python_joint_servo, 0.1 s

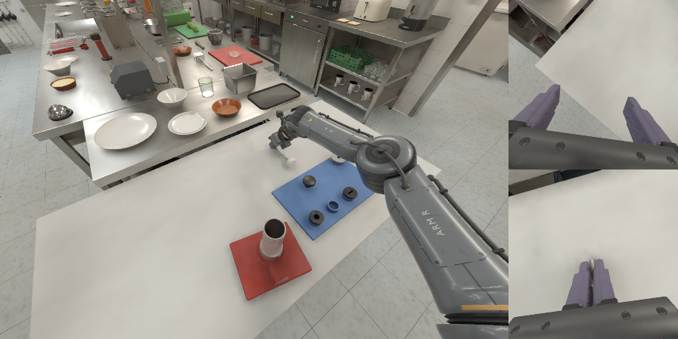R joints 93 28 -125 38 -36 18 -67, 788 -392 19, 53 5 -84, 9 -100 0, 9. L joints -1 117 18 105 -60 35 -105, 487 413 318, 44 -32 -84, -77 -62 -16, 94. Torso joints 337. Base. Camera 230 -33 617, 59 -28 -76, -43 -91 0
right.servo_j([1.619, 0.485, -2.180, 0.671, -0.628, 0.310, -1.167])
right.gripper.move(0.009)
left.servo_j([-0.013, 2.040, 0.316, 1.837, -1.050, 0.614, -1.829])
left.gripper.move(0.094)
torso.move(0.337)
base.move(0.000, 0.000, 0.000)

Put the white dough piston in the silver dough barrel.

right.servo_j([1.697, 0.599, -2.145, 0.884, -0.626, 0.209, -1.174])
right.gripper.move(0.000)
left.servo_j([-0.013, 2.039, 0.317, 1.839, -1.050, 0.613, -1.827])
